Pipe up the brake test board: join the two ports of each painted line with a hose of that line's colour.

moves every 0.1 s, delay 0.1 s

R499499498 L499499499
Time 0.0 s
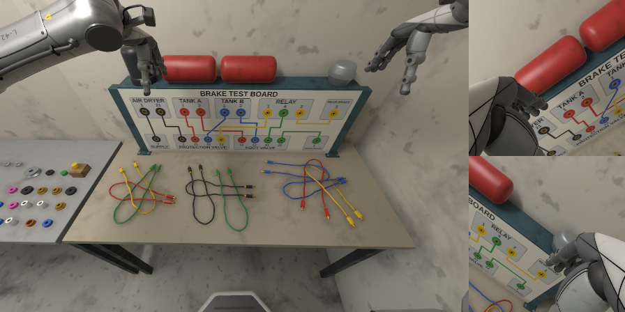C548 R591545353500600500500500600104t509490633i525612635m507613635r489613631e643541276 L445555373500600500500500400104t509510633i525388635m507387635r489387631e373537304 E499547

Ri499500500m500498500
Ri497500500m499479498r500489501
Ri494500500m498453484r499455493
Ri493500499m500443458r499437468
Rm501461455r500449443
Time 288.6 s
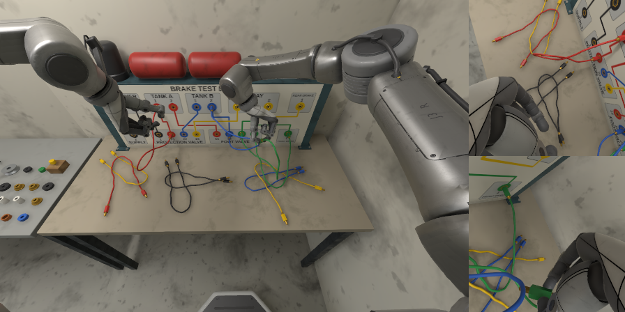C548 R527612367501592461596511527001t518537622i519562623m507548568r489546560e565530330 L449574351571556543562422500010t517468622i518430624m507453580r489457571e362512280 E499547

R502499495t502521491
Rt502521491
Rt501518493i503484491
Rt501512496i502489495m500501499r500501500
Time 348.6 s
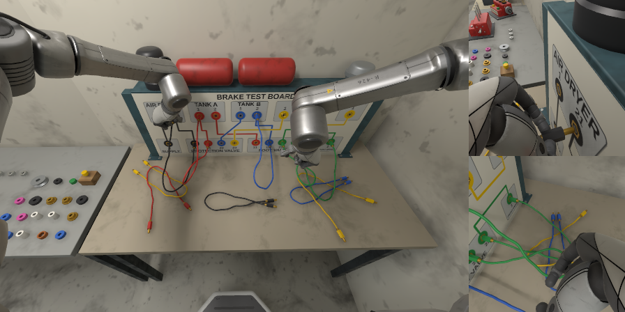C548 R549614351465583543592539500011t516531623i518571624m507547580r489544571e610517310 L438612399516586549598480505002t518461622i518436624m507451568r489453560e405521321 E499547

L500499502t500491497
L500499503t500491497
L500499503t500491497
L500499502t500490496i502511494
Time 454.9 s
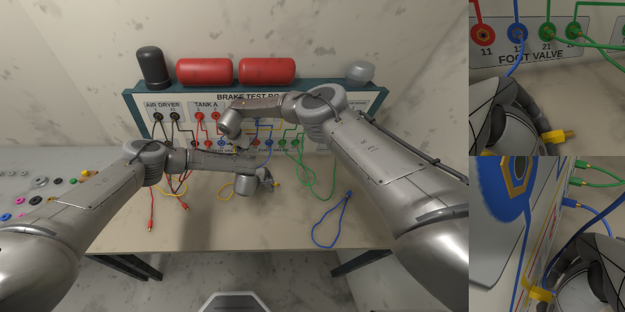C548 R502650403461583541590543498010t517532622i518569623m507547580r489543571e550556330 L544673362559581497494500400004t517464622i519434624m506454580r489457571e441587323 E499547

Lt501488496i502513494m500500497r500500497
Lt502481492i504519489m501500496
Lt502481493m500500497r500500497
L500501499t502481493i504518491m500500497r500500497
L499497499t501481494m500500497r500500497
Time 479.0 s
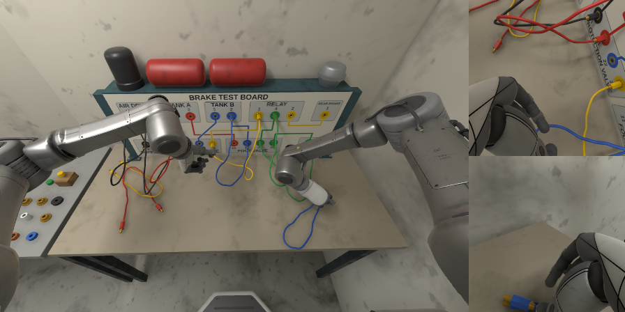C548 R590661341549579537560500420011t517531622i518570623m507547580r489543571e596558322 L479614351571556543562421501007t517466623i518432624m507453580r490457572e380573306 E499547

R518520515505500494500
R511517508
R505513502
R501509499
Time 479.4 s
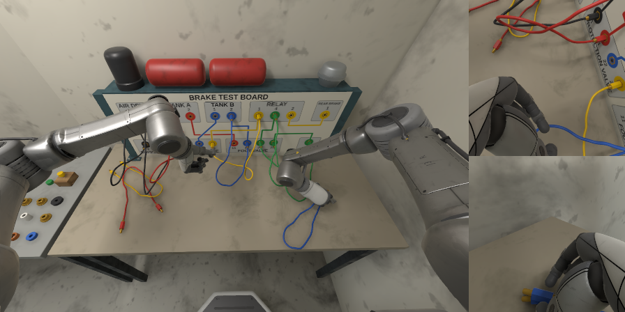C548 R596668346553575540560500420011t517531622i518570623m507547580r489543571e593564322 L479614351571556543562422501007t517466623i518432624m507453580r490457572e380572306 E499547

R500504499
L500499499
hold
Rt500501500i500499500
Rt501505500i501495500
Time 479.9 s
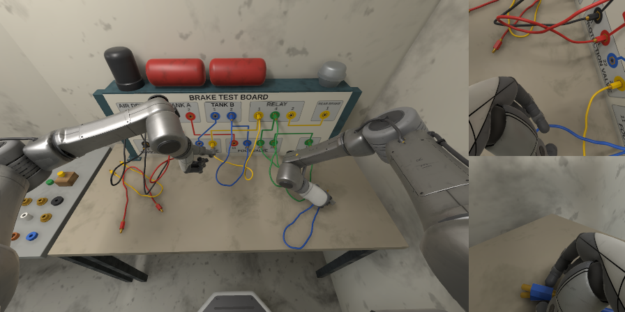C548 R596670346553575540560500420011t517531622i518570623m507547580r489543571e593566322 L479614351571556543562421501007t517466623i518432624m507453580r490457572e380572306 E499547

hold
Rt501505500i500501500
Rt501505500i499503500
Rt500504499i500495498r500500499
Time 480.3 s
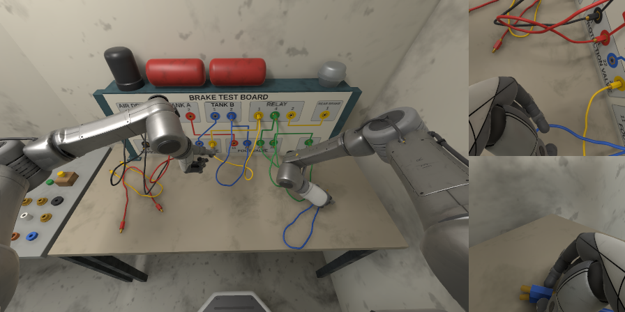C548 R596670346553575540560500420004t517537622i518569624m507547580r489543571e593566322 L479614351571556543562421501007t517466623i518432624m507453580r490457572e380572306 E499547

Rt501510496i502485495m500500497r500500497
Rt501517492i504479490
Rt502519491i504481490m500500496r500500497
R500495499t502520491i504482491m500500497r500500497 L500499499
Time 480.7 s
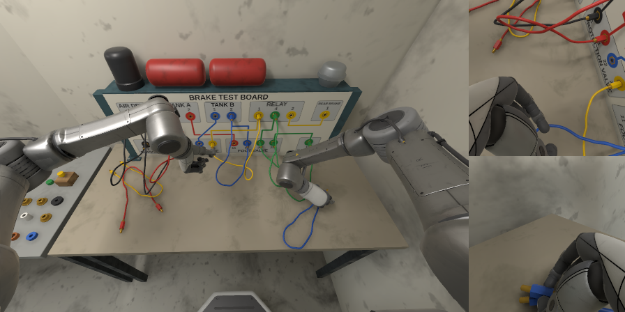C548 R596670346553575540560500420001t518538621i519564622m507547577r489543569e593566322 L479614351571556543562421501007t517466623i518432624m507453580r490457572e380572306 E499547

R500491499t502520492m500500497r500500497
R500485499t502520492m500500497r500500497
R500481499t502520492m500500497r500501497
R500477499t502520492m500500497r500501497
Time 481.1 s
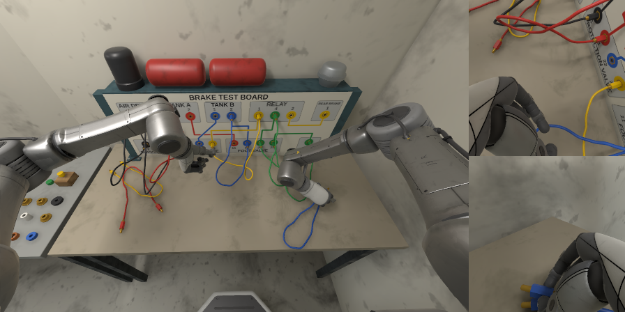C548 R596666346553575540560500420001t518539622i519564622m507547573r489543565e594563322 L479614351571556543562421501007t517466623i518432624m507453580r490457572e380572306 E499547

R500477499500500499500t502520491m500500497r500501497
R500484500t502520491m500500497r500501498
Rt502520491m500501497r500501498
R500499499t502520491r500502499
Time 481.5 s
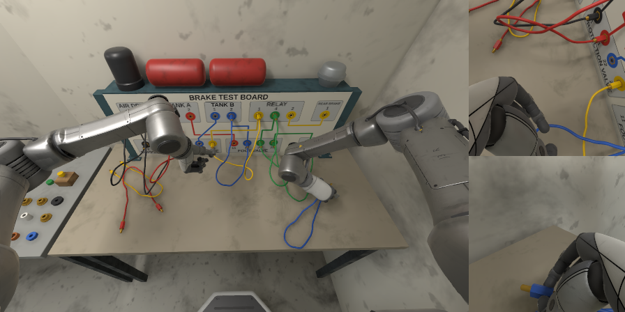C548 R596659346553575540561500420001t518539621i519564622m507547569r489545561e596557322 L479614351571556543562421501007t517466623i518432624m507453580r490457572e380572306 E499547

Rt502520491m500501499
R500497499t502520492
R500488499t502520492
R500475499500499500500t502520491
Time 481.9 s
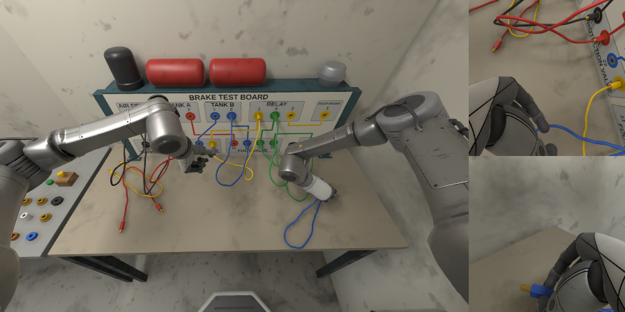C548 R596658346553575540561500420001t518539622i519564622m507548568r489547560e596557322 L479614351571556543562421501007t517466623i518432624m507453580r490457572e380572306 E499547

R499460498501495500500t502520491e508465499
R498448497501490501500t502520491e510455496
R498443496501488501500t502520491e513451492
R497442496501488500500t502520491i503483492e511452490
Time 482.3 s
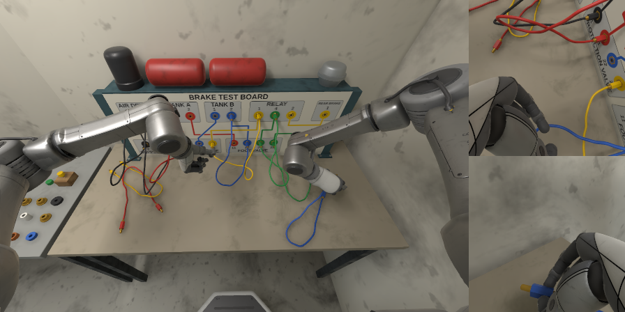C548 R595640345548575546568501427001t518539622i519564622m507548568r489547560e599543321 L479614351571556543562421501007t517466623i518432624m507453580r490457572e380572306 E499547

R496443497501488500500t502520491
R495443497501488500500t502520491
R495443497501488500500t502520491
R494443497501488500500t502520491
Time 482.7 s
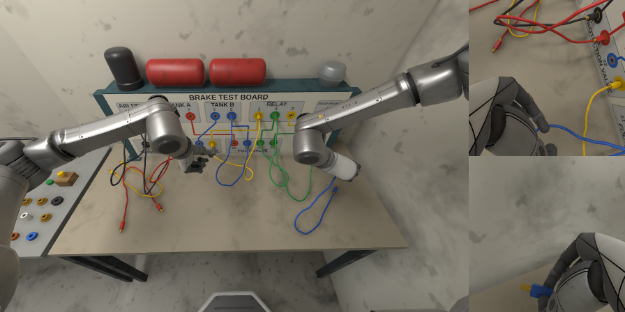C548 R592614345537574556581503442001t518539622i519564623m507548568r489547560e606519313 L479614351571556543562421501007t517466623i518432624m507453580r490457572e380572306 E499547

R494443496501488500500t502520491
R494443496501489500500t502520491e512461473
R494443496501489501500t502520491e512462469
R494443497501488501500t502520491e514465466
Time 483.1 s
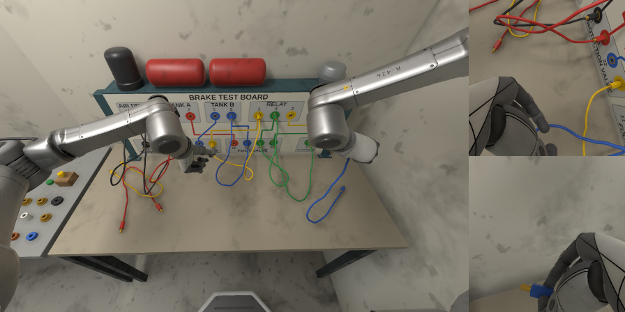C548 R589591344526574562590505457001t518539622i519564623m507548568r489547560e612502301 L479614351571556543562421501007t517466623i518432624m507453580r490457572e380572306 E499547

R494443497501488501500t502520491e516470463
R494443497501488500500t502520491e517474462
R494443497501487500500t502520491e518479460
R494443496501487501500t502520491e519484459
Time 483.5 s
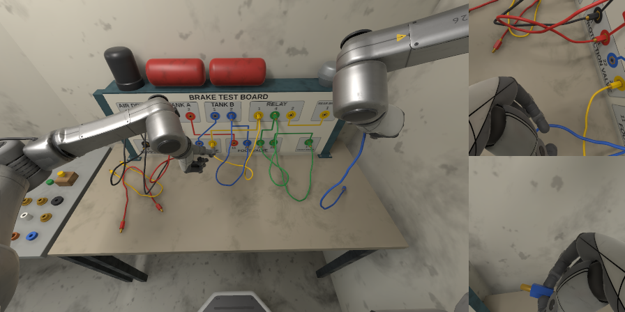C548 R586567344513573567596506474001t518539622i519564623m507548568r489547560e620490284 L479614351571556543562421501007t517466623i518432624m507453580r490457572e380572307 E499547

R495444496501487501500t503520491e520489459
R496443497501486501500t503520491e519494460
R496443498501485501500t503520491e520499461
R497445498501485501500t503520491e518503466
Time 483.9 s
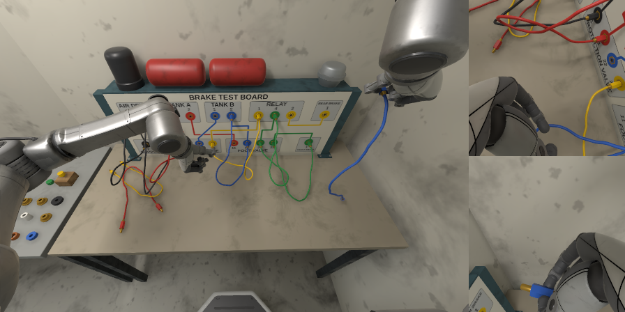C548 R584544343498573568599509494001t518539622i519564623m507548568r489547560e628488266 L479614351571556543562421501007t517466623i518432624m507453580r490457572e380572307 E499547

R498455499500490501500t503520491e511502478
R499468499e503498490
R499484499500499500500
hold
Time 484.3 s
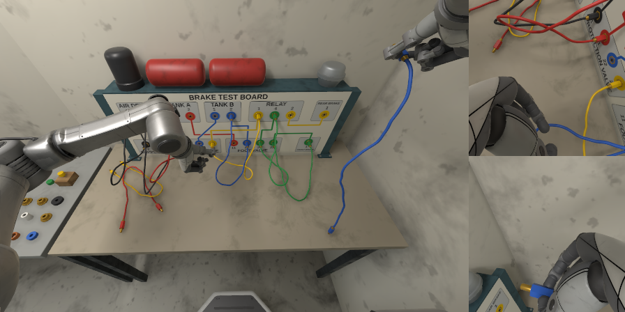C548 R583530343491573567599510503001t518539622i519564623m507548568r489547560e631488259 L479614352571556543562422501007t517466623i518432624m507453580r490457572e380573307 E499547

R499499499
hold
hold
hold
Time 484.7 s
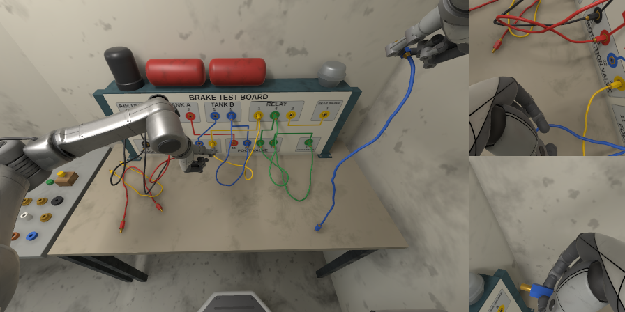C548 R583530343491573568599510503001t518539622i519564623m507548568r489547560e631488259 L479614351571556543562422501007t517466623i518432624m507453580r490457572e380572307 E499547

hold
R498499499
hold
hold
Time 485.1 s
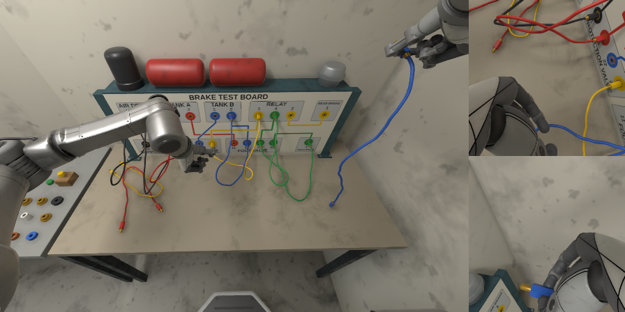C548 R583530343491573568599510503001t518539622i519564623m507548568r489547560e630488259 L479614352571556543562422501007t517466623i518432624m507453580r490457572e380572307 E499547

hold
hold
hold
hold
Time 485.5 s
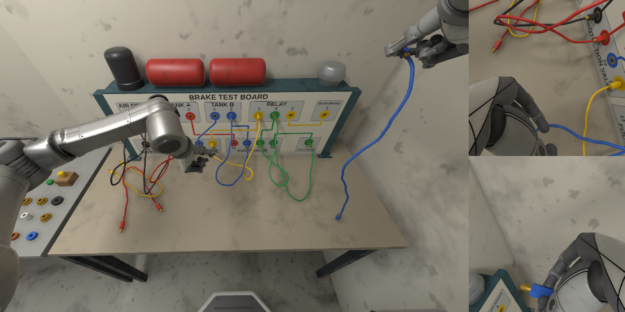C548 R583530343491573568599510503001t518539622i519564623m507548568r489547560e630488259 L479614351571556543562422501007t517466623i518432624m507453580r490457572e380572307 E499547

hold
hold
hold
hold
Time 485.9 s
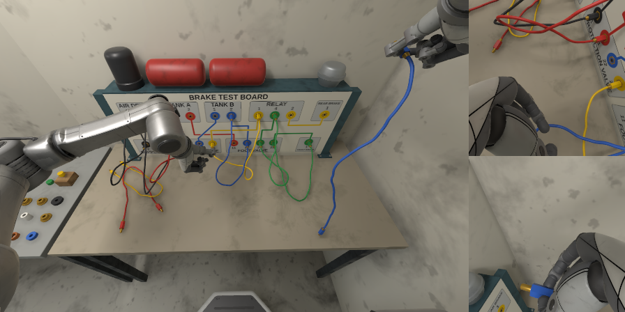C548 R583530343491573568599510503001t518539622i519564623m507548568r489547560e631488259 L479614351571556543562422501007t517466623i518432624m507453580r490457572e380572307 E499547

hold
hold
hold
hold
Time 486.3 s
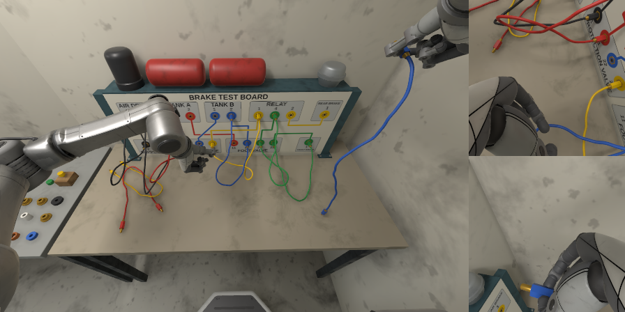C548 R583530343491573568599510503001t518539622i519564623m507548568r489547560e631488259 L479614351571556543562422501007t517466623i518432624m507453580r490457572e380572307 E499547

hold
B500501500
B500508500
B500519500
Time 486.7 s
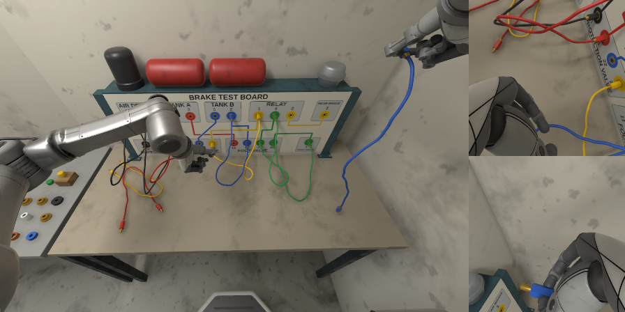C548 R583530343490573568599510503001t518539622i519564623m507548568r489547560e630488259 L479614351570556543562422501007t517466623i518432624m507453580r490457572e379572307 E499547

B500531500
B500542501
B500552501
B499560501
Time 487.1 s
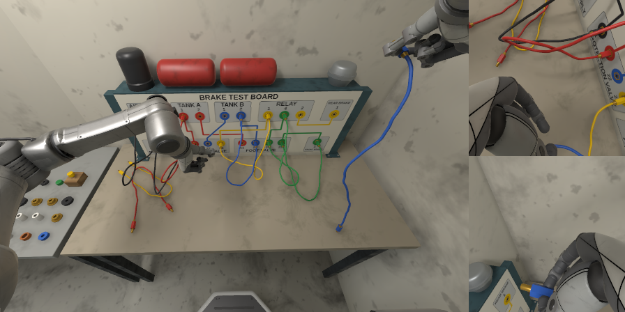C548 R582530343491573568599510503001t518539622i519564623m507548568r489547560e629487260 L478614352570556543562422501007t517466623i518432624m507453580r490457572e379572306 E499547

B499565501
B500568501
B500569501
R500500499 B500567501
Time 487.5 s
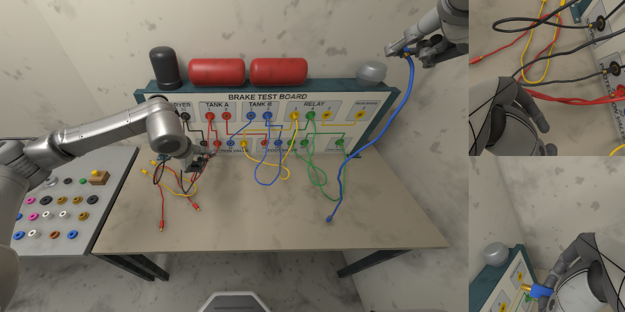C548 R583530343491573568599510503001t518539622i519564623m507548568r489547560e634488260 L479614352571556543562422501007t517466623i518432624m507453580r490457572e384572307 E499547

B500563501
B500557501
B499550501
B499540501
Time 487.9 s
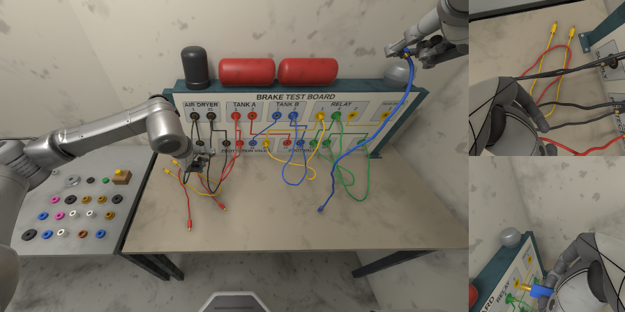C548 R583530343491573568600509503001t518539622i519564623m507548568r489547560e632488259 L479614351571556543562421501007t517466623i518432624m507453580r490457572e381572307 E499547

B500528501
B500516500
hold
hold
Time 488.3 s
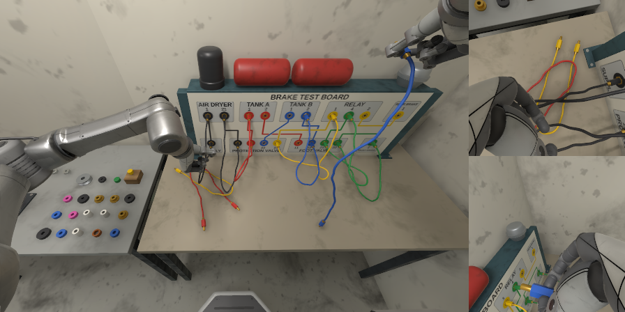C548 R583530343491573568600509503001t518539622i519564623m507548568r489547560e632488259 L480614352571556543562421501007t517466623i518432624m507453580r490457572e382573307 E499547

hold
hold
hold
hold
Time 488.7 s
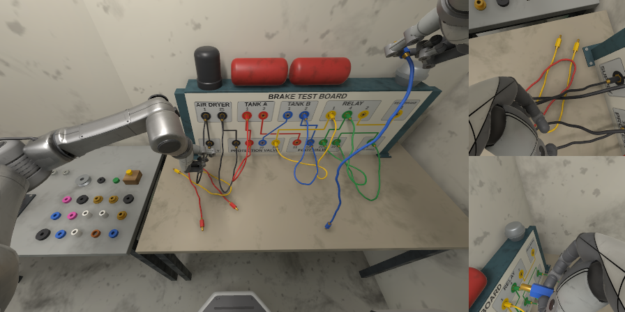C548 R583530343491573568599510503001t518539622i519564623m507548568r489547560e630488259 L479614351571556543562422501007t517466623i518432624m507453580r490457572e380572307 E499547

hold
hold
hold
hold
